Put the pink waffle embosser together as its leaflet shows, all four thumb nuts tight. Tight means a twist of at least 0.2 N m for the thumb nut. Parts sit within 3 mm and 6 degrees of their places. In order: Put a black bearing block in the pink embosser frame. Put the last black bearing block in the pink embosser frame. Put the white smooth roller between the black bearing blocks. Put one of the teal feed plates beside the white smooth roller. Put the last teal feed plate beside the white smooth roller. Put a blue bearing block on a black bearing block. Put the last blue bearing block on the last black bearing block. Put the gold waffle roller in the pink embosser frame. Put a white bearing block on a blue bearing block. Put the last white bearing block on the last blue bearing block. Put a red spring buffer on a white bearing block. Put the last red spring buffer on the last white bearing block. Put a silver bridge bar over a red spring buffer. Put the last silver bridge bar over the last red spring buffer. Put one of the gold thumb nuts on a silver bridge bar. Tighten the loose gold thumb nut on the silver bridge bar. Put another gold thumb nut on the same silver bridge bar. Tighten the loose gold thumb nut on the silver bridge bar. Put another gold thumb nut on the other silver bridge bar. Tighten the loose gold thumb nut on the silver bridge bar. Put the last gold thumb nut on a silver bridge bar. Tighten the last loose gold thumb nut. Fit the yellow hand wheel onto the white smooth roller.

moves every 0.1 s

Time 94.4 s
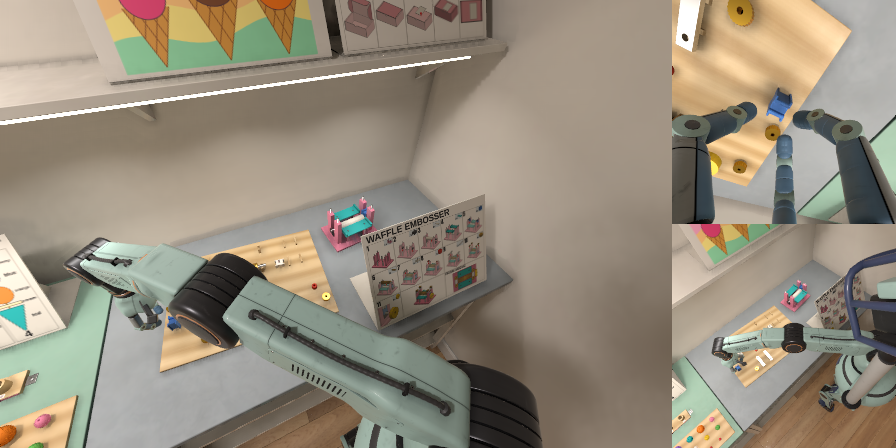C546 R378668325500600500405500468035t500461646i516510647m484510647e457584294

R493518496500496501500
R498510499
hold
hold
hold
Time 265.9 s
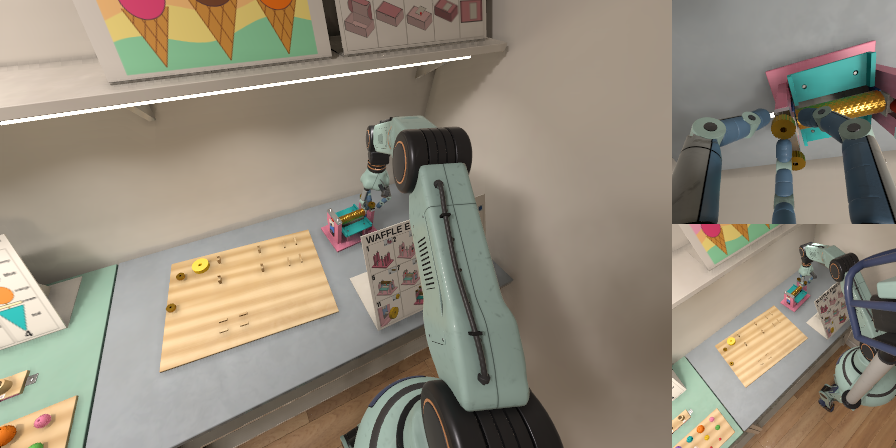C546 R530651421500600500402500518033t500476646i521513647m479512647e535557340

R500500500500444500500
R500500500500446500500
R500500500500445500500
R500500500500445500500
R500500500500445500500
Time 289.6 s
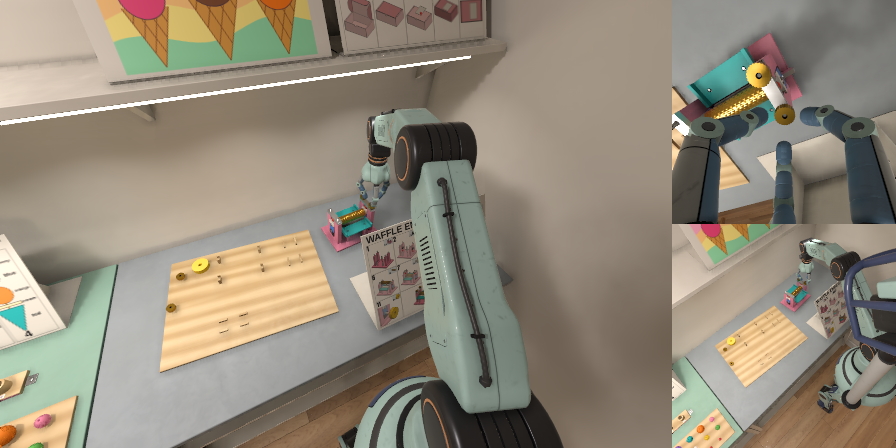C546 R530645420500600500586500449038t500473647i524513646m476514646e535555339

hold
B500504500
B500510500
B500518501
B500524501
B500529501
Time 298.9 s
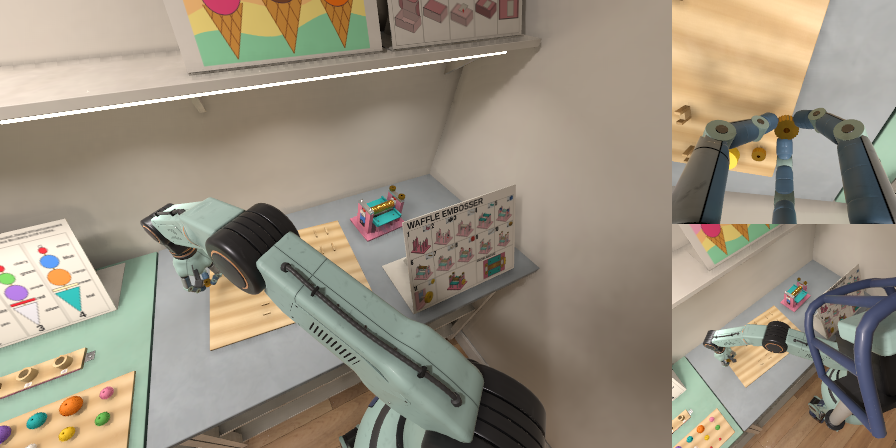C546 R401667352500600500400500494020t500484646i517510646m485510646e468572308

R525492517500492500500
R537488524500488500500
R544486529500486500500
R548485532500484500500
R549485532500484500500t500512494i481491489
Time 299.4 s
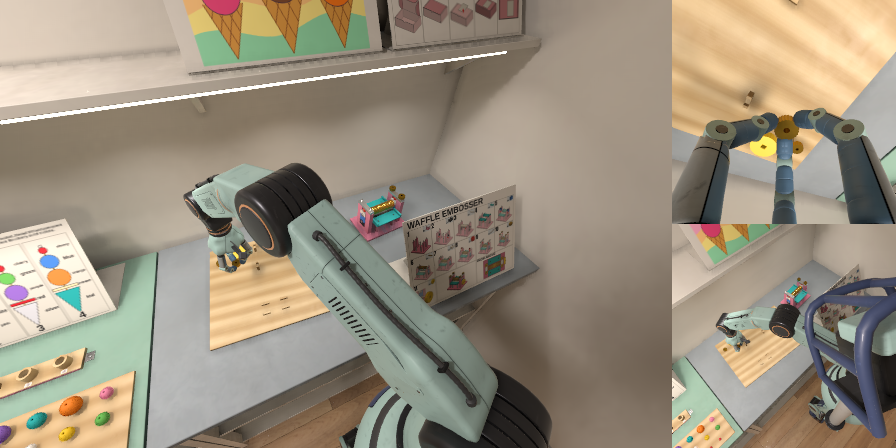C546 R423660366499600500405499469020t500484646i517510646m485510646e479560314

R549485531500484499500
R550485532500484499500
R549485532500484499500
R549485532500484499500
R548485532500484499500
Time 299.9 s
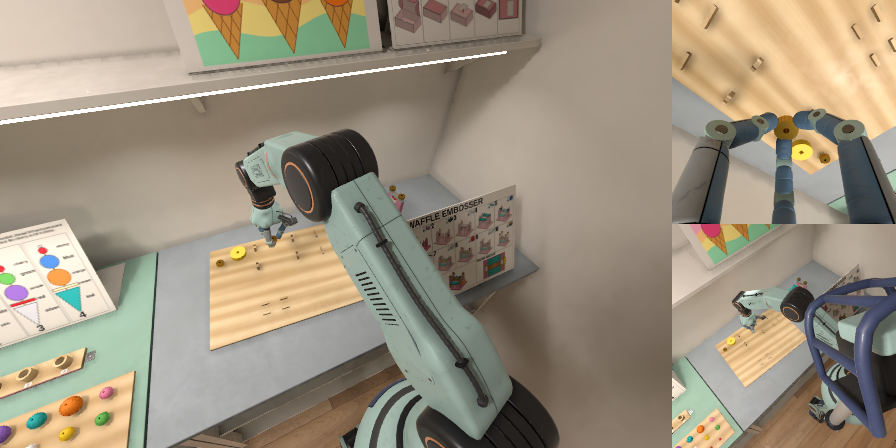C546 R450652383500600500418500442020t500484646i517510646m484509646e495550321

R548485532500484499500
R549485532500484500500
R549486531500485500500
R550486532501484499500
R548486532501484499500
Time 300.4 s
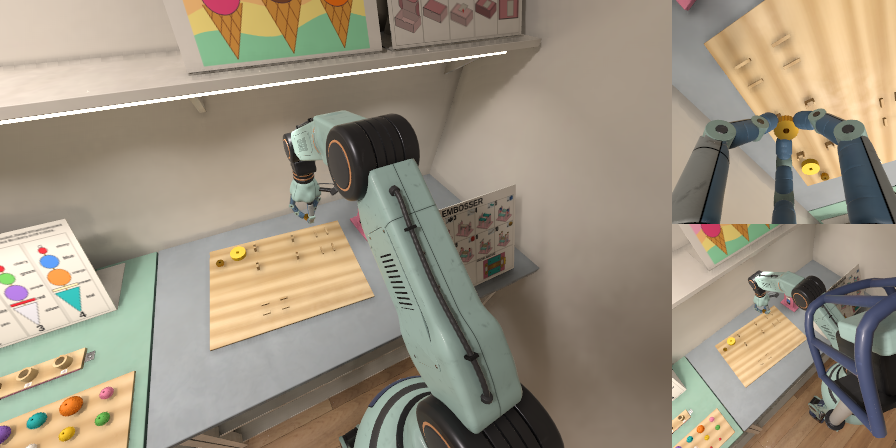C546 R478644401500600500440500420020t500484646i517510646m484509646e509548327

R549487532500484499500i482490490m517492490
R550489532500484500500
R550491532500484500500
R550493533500484499500
R549497532500484499500
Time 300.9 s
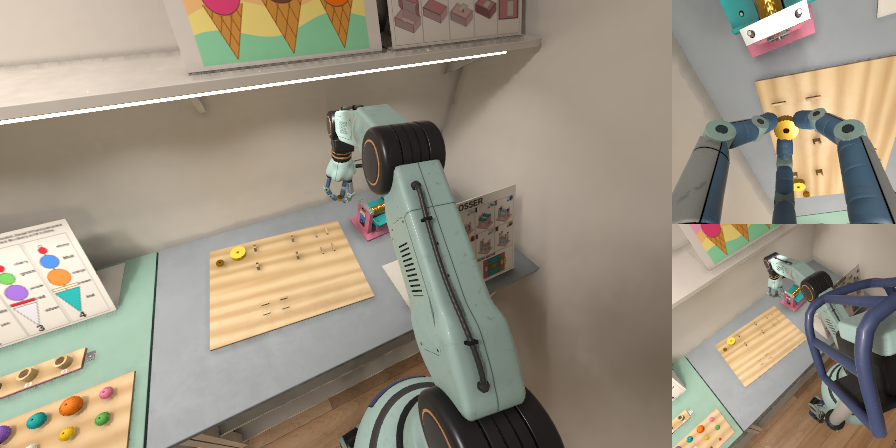C546 R505639418500600500467499406020t500484646i517509646m484510646e522553336

R549500532501484500500
R541508527501486500500
R532516521500489499500
R517519512500494499500
R506517504
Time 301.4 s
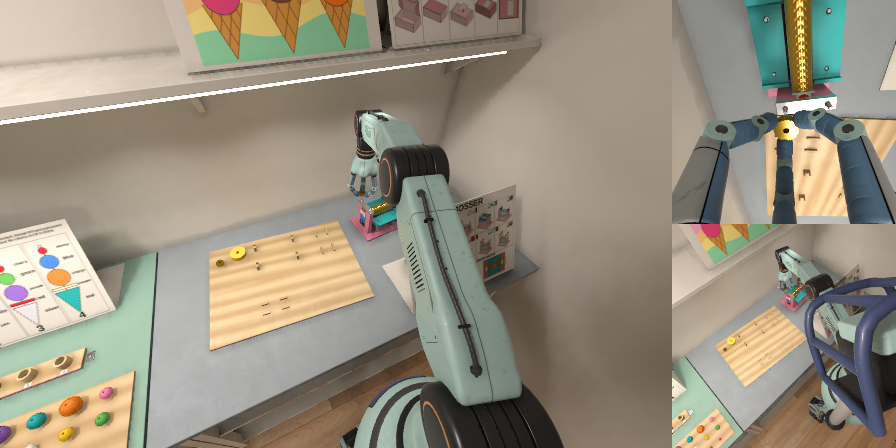C546 R522645429500600499486499401020t500484646i517509646m484510646e531567344

R501509500501500500500
hold
R500500500
hold
hold
R500504501t501512495i481492490m516491491
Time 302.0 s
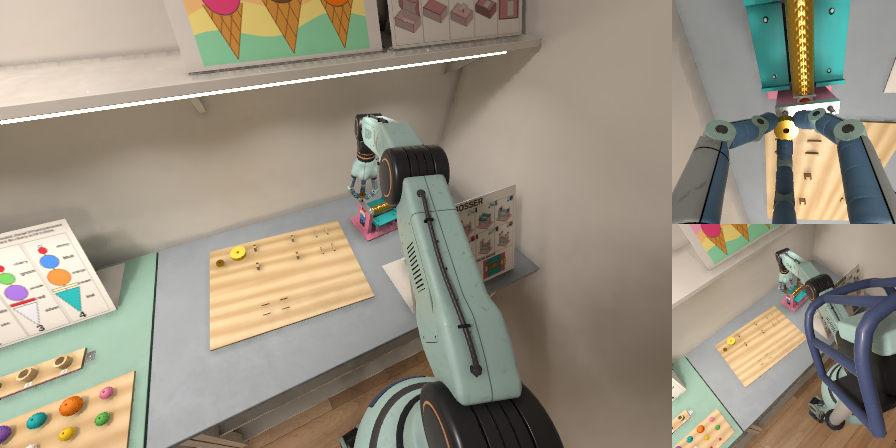C546 R522647429500600500485500401020t500484646i517509646m484510646e531567345

R501508501
R501509501
R500507500
R500504500
hold
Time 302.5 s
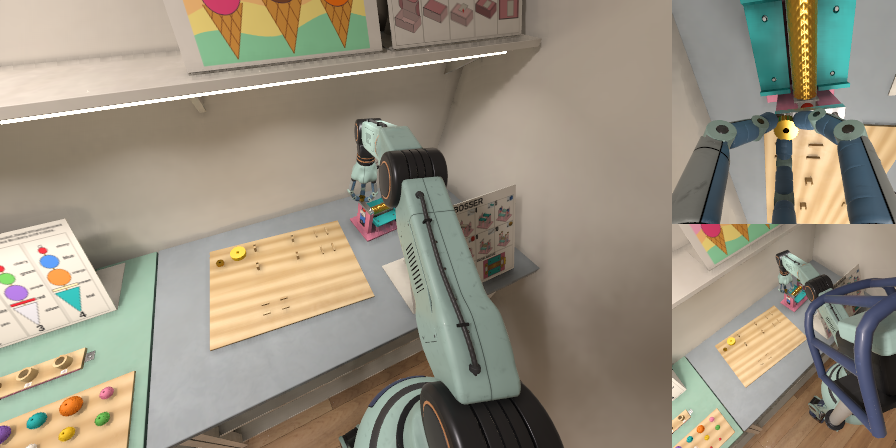C546 R522651429500600500485500401020t500484646i517510646m484509646e531569345

hold
R500502500
R500503500
R500503500
hold
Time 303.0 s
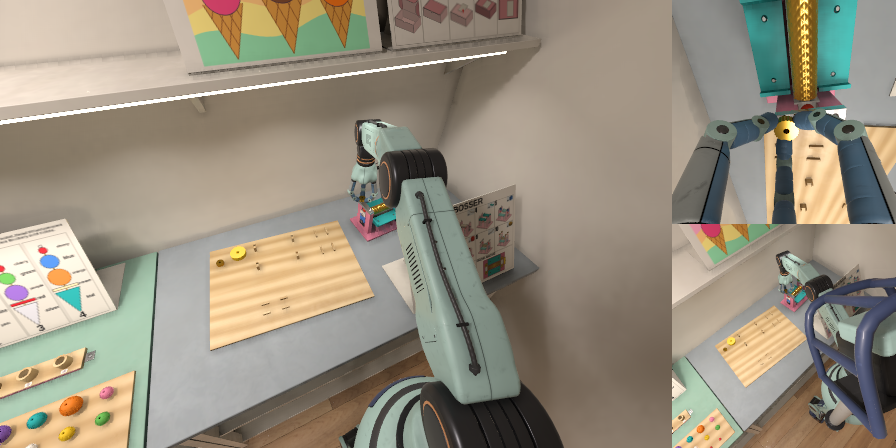C546 R522651429500600500485500401020t500484646i517510646m484510646e531570345

hold
R500501500t500509496i486493493m513493494
R500500500t500503499i495497498m505498498
R500499500t500499500i501500500m499500500
Rt500497500i503502500m497501500
R500499499t500495500i504503500m496502500
R500500498t500490500i506504500m494504500
R500501498t500493500i504502500m496502500
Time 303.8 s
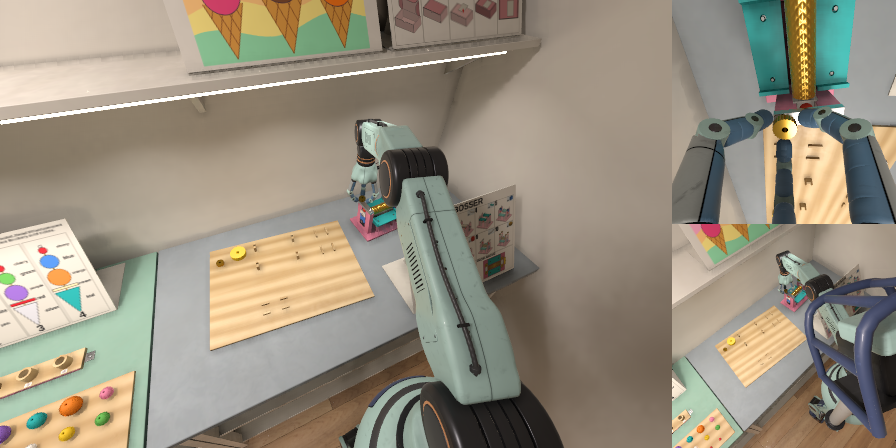C546 R522651429500600500485500401034t500476647i522514646m479513646e531569345

Ri501500500m498501500
R499501500
hold
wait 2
Rt500505500i497498501m503498501
hold
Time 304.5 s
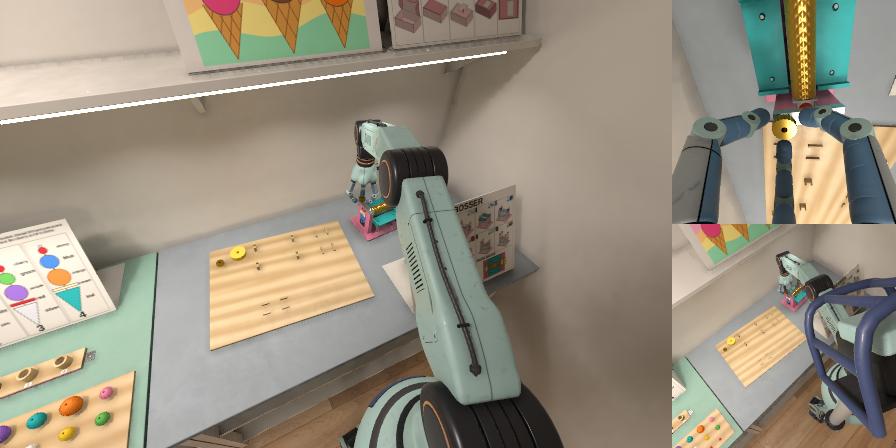C546 R522651429500600500485500401033t500476647i521513647m478513647e531569345

Rt500505500i496497500m504498500
Rt500504500i495497500m505497500
Rt500505498i493496497m507496497
Rt500512495i486492493m515491493
Rt500509496i489493494m510494494
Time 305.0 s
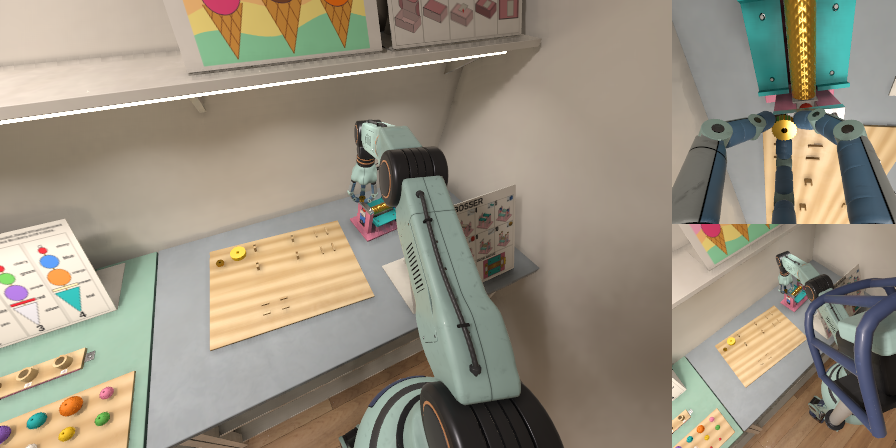C546 R522651429500600500485500401021t500481646i516510646m485509646e531569345

Rt500506497i492495496m506496497
R500499500500504500500
R501499500500512500500
R501499500500525500500t500507497m507496497
R500499500500541500500i491495495m508495496
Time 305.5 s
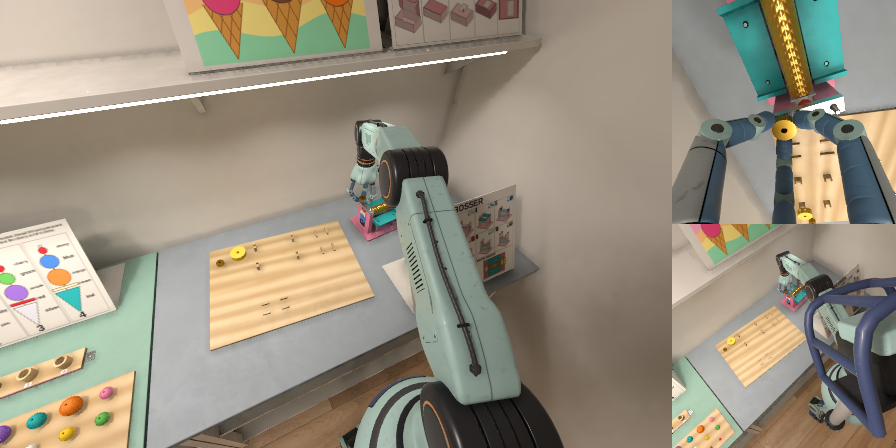C546 R522651429500600500459500409021t500481646i517509646m484510646e531569345

R500500500500550500500t500508497i490494495
R500499500500554500500m508494496
R500499500500555500500t500509496i488494494m510493494
R500499499500555500500t500510495i487493493m511492493
R500499499500554500500i486493493
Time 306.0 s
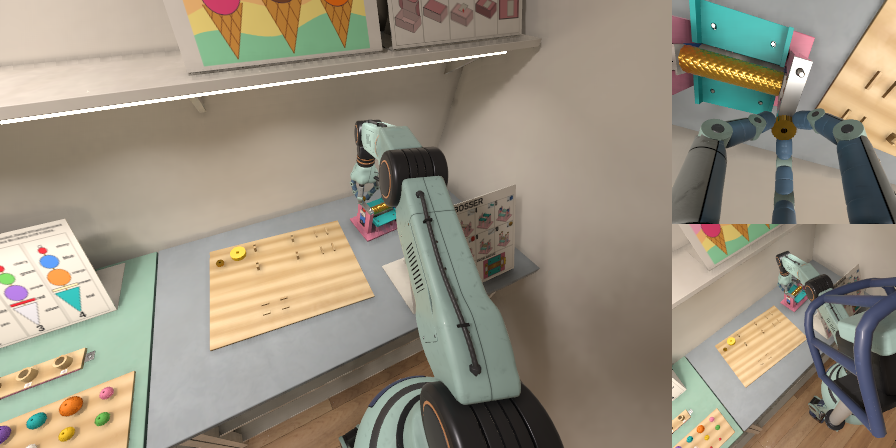C546 R522652429500600500401500487021t500481646i516509646m484509645e531569345

R500499500500554500500i487493493m511493494
R500499500500554500500t500511495i487493493m512492494
R500499499500554500500t500512495i486492492m513492493
R500499499501554500500
R500499500501554500500
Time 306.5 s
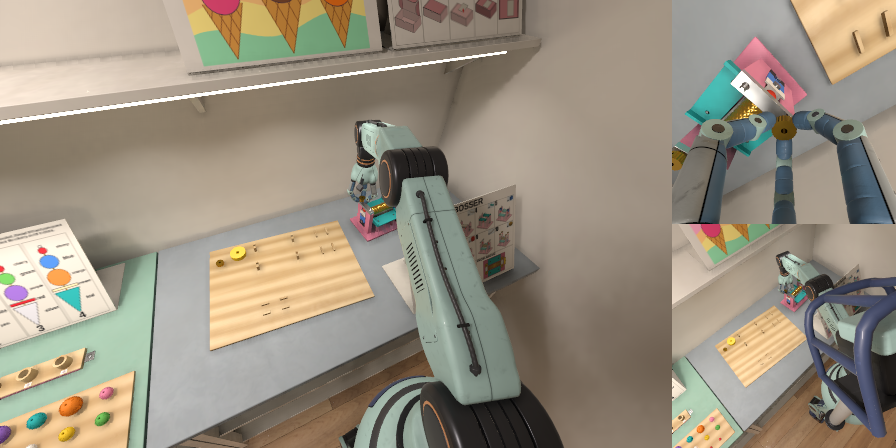C546 R522652429500600500429500570020t500482646i516509646m485509645e531568345

R500499500500555501500t500511495
R500499500500554501500i487493493m512492493
R499499500500554500500
R499499500500554500500
R500499500500553500500
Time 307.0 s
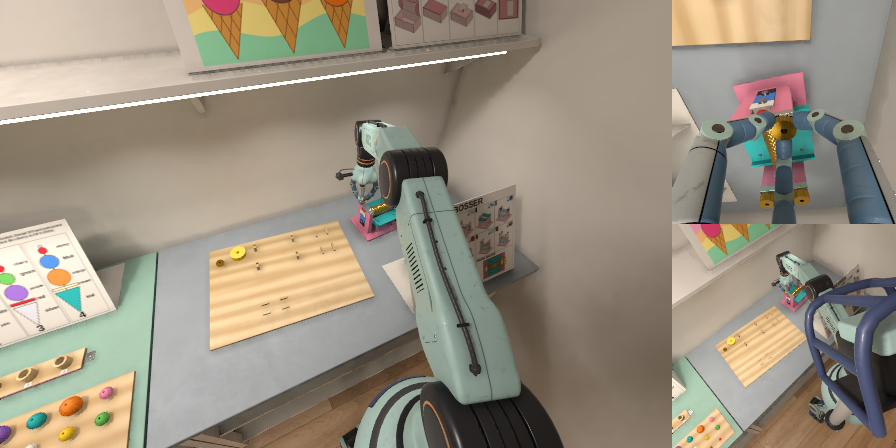C546 R522652429500600500533500595021t500482646i516509646m484509645e531569345

R500499500501554500500
R499499500501555500500
R499499500500554500500
R500499500500554500500
R500499500501555500500
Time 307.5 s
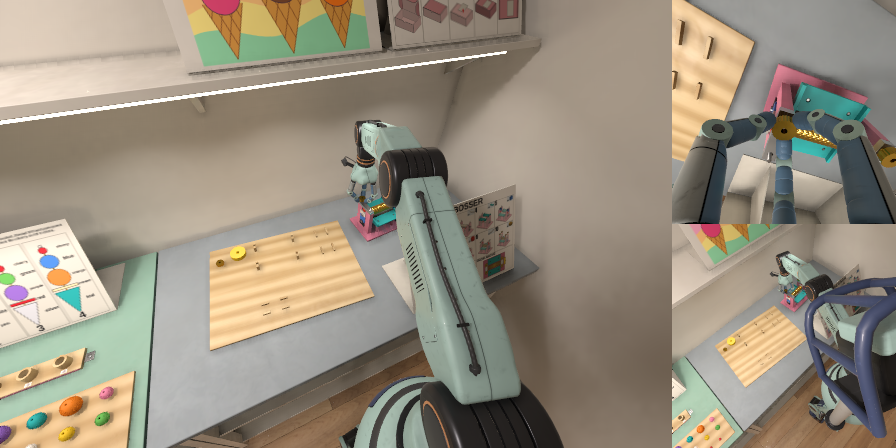C546 R522652428500600500598500520021t500482646i516509646m484509646e531569345

R500499500501554500500
R500499500500553500500
R500499500500554500500
R500499500500554500500t500510496i488493494m511492494
R500499500500554500500
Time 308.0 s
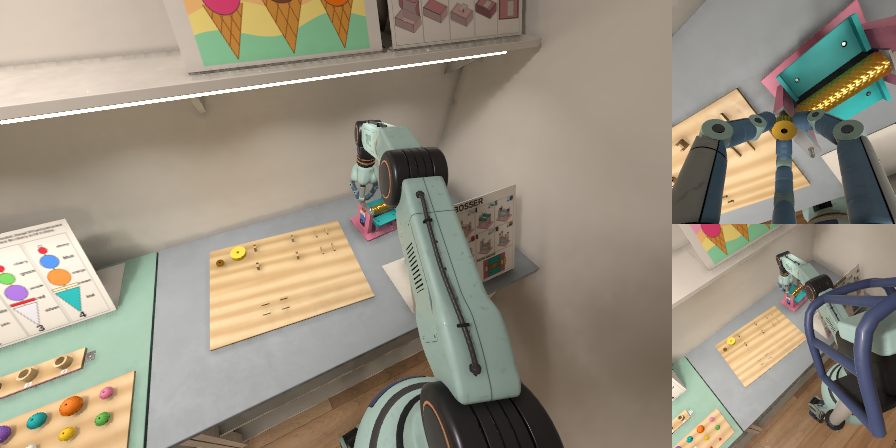C546 R522652429500600500569500427021t500482646i516509646m484509646e531569345

R500499500501554500500
R500499500501542500500t500510495
R500499500500521500500
Rt500508497i490495496m508494496
Rt500506498i493496497m506495497
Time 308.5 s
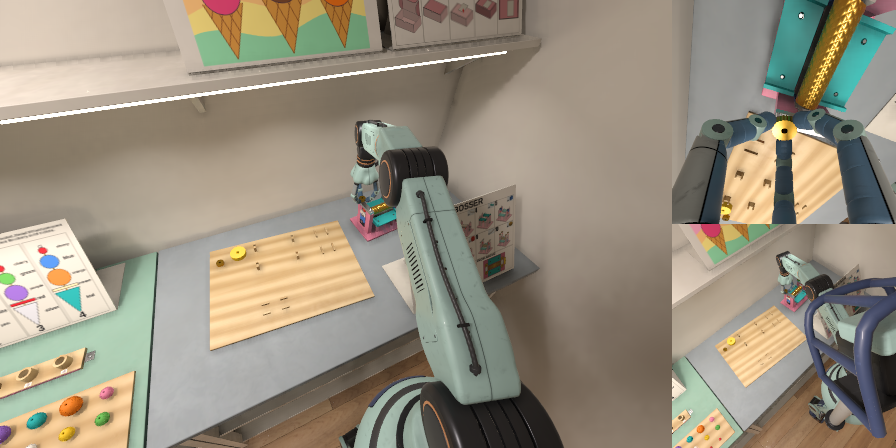C546 R522652429500600500527500404021t500482646i516510646m484509646e531569345

hold
Rt500506497
Rm505495497
Rt500505497i494497497
hold
Rt500506498i493496497
Rt500507497i492495496m507495496
Rt500508497i491495496m508494496
Rt500506498i493496497m506496497
R500498500t500502499i498499499m502499499
R500497500500499500500t500499500i501501500m499501500
R500497500500492500500t500497500i503502500m497501500
R500498500500483500500t500496500i503502500m496502500
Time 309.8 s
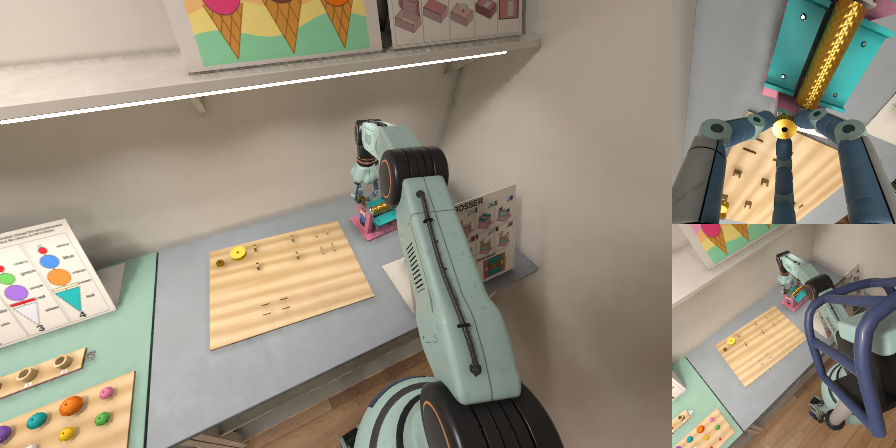C546 R522651429500600500529500404024t500480646i518510646m483510646e531568345

R500500500500467500500
R500501500500453500500t500497500i502501500
R500500500500447500500
R500500500500445500500i501500500
R500500500500445500500t500499500m499501500
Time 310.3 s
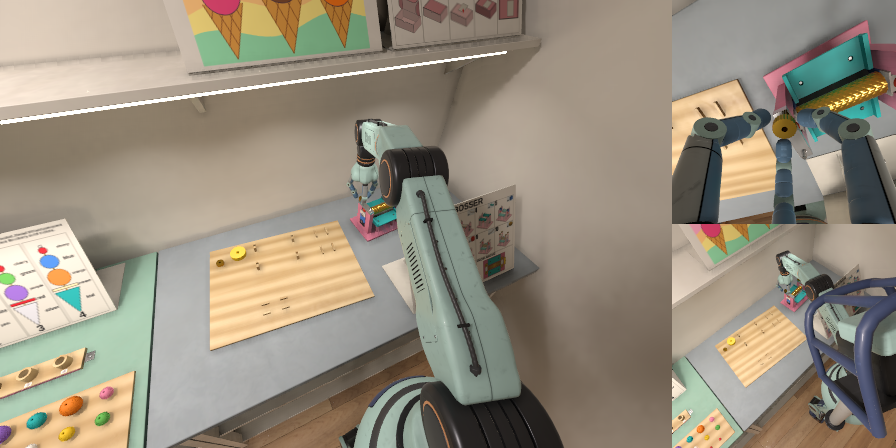C546 R522651429500600500587500451032t500476646i521512646m479512646e531568345

R501501500500445500500i501500500
R501500500500445500500
R500500500500445500500
R500500500500445500500
R500500500500446499500
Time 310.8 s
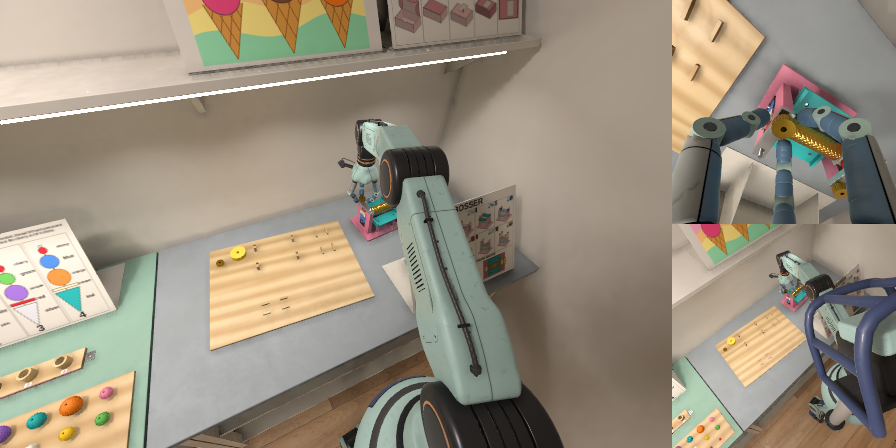C546 R522651429500600500581500559034t500475646i522512646m478513646e531568345

R500500500500445499500
R499500500499446500500
R500500500499446500500
R500501500500445500500
R500500500500444500500
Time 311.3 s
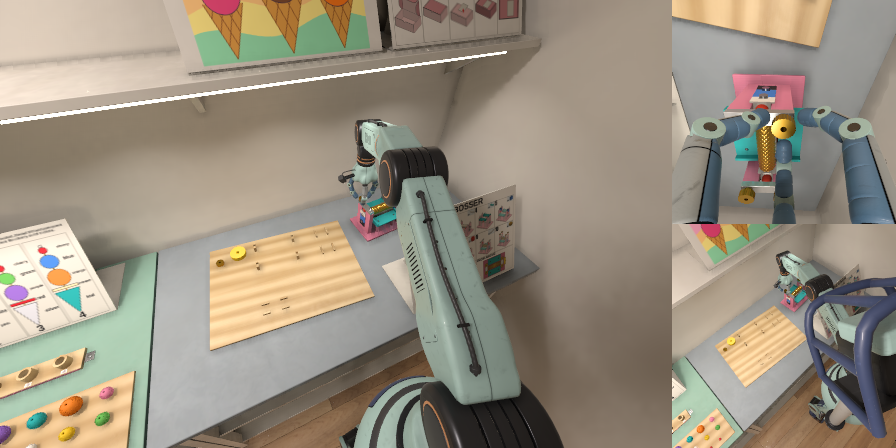C546 R522651429500600500501500600034t500475646i522512646m478513646e531568345

R500500500500445500500
R500500500500445500500
R500500500500446500500
R500500500500446500500
R500500500500444499500
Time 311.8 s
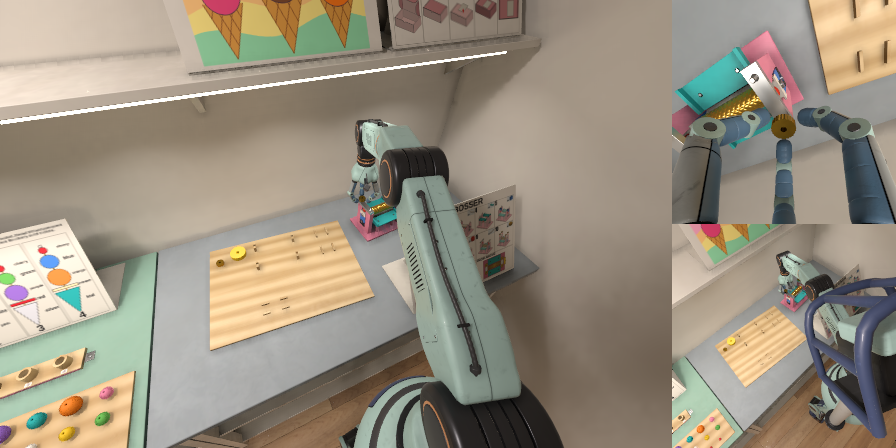C546 R522651429499600500410499543034t500475646i522512646m478513646e531568345

R500500500500445499500
R500500500500445500500
R500501500500445500500
R500500500500445500500
R500500500500445500500
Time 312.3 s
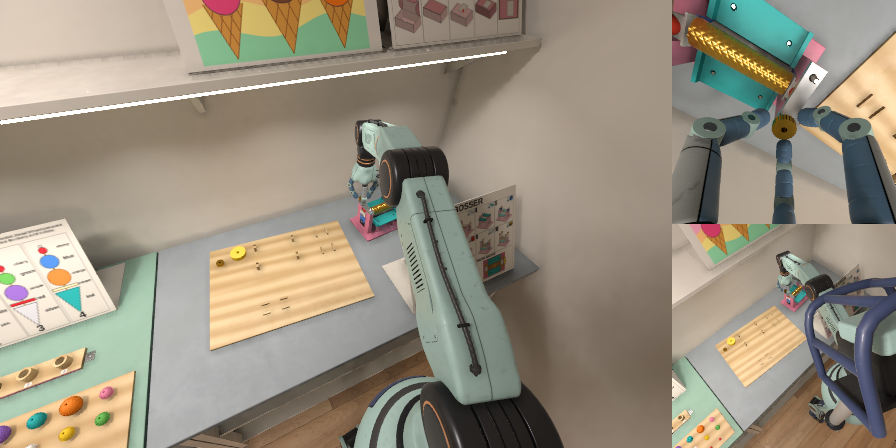C546 R522651429500600500417500444034t500475646i522512646m478513646e531569345

R500500500500445500500
R500500500500446499500
R500500500500449499500
R500500500500468500500
hold
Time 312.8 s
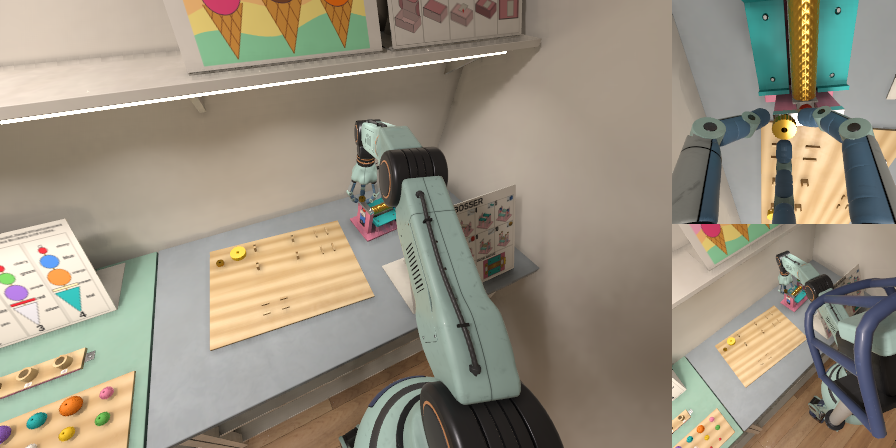C546 R522651429500600500492500400034t500475646i522512646m478513646e531569345

hold
R500500500500500500500
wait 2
Rt500504500i496498500m503498500
hold
Rt500504500i496498500
